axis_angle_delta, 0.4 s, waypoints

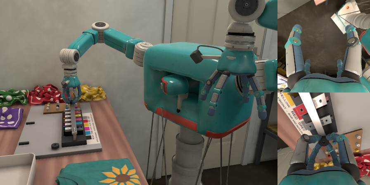R 354 -443 90, 0 1 -100, 3 -100 -1, 21, tips 0 -17 122, 17 0 122, 0 17 122, -17 0 122. L 317 333 301, 1 1 -100, 0 -100 -1, 126, tips 0 73 123, 73 0 123, 0 -73 123, -73 0 123. Base. Camera 817 598 488, -62 -73 -30, -77 64 3

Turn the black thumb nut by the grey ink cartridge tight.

right position: 0.0 0.0 0.1; rotation: 0.00 0.00 -1.00 52.4; gripper: 0.6; thumb: 0.0 1.6 -0.8; index: -2.2 0.0 -1.3; middle: 0.0 -2.4 -1.4; ring: 2.2 0.0 -1.3
left position: 0.0 0.0 0.0; rotation: -0.63 0.77 0.13 0.7
base: 0.0 0.0 0.0
